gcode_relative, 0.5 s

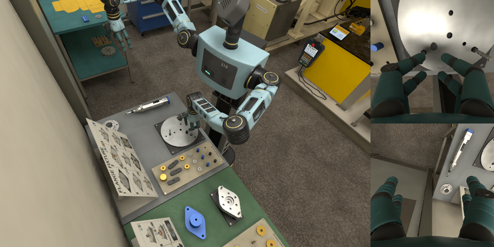R 329 -494 396, 0 0 -100, 0 100 0, 112, tips 19 -66 131, 19 66 131, -19 66 131, -19 -66 131. L 267 -7 74, 0 0 -100, -34 -94 0, 25, tips 19 22 130, 19 -19 130, -19 -18 130, -19 18 130. Base. Camera 845 428 1079, -45 -38 -81, -69 72 5

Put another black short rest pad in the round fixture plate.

T1 G91 G1 X0.0 Y0.5 Z0.2
T2 G91 G1 X7.9 Y104.6 Z10.5 A-0.3 B-0.2 C0.5 S27.9
T2 M100 (index) 0.0 -3.3 0.4
T2 M100 (middle) 0.0 -3.2 0.7
T2 M100 (ring) 0.0 2.8 0.7
